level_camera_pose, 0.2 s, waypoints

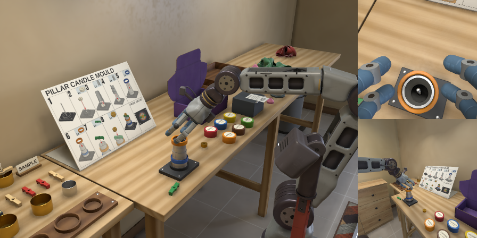R -7 546 1041, -62 77 16, 27 2 96, 58, tips 19 -37 147, 18 37 146, -18 36 147, -18 -36 147. Base. Camera 695, 0 43 90, 100 0 0
R498637510438577516527502596058t500500500i500500500m500500500r500500500 B500500500

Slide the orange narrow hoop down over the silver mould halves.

R498636510438577516527502596058r500499500
